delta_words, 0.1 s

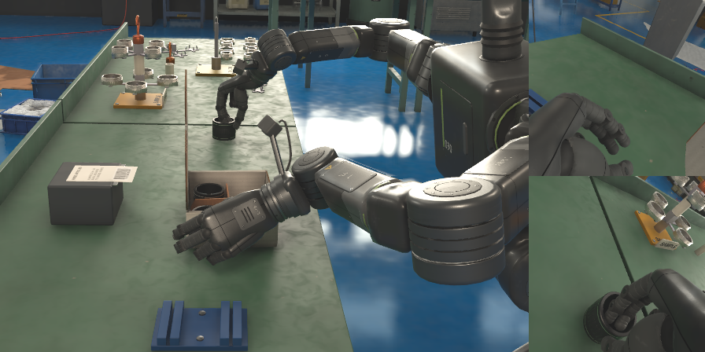R -63 505 1613, -5 100 4, -77 -6 63, 12, tips 14 33 124, 24 60 125, 6 61 125, -10 40 66, -21 39 60. L -99 482 958, -62 62 48, 62 0 79, 13, tips 15 -33 124, 24 -61 125, 6 -61 126, -9 -41 66, -21 -39 59. Base. Camera 548, 1 37 93, 100 -3 0

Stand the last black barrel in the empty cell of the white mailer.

R up 1 near 1 close 1t500501500i500500500m500500500l500500500 L right 0 tipaway 0t500500500m500500500r500500499l500500500 B500500500
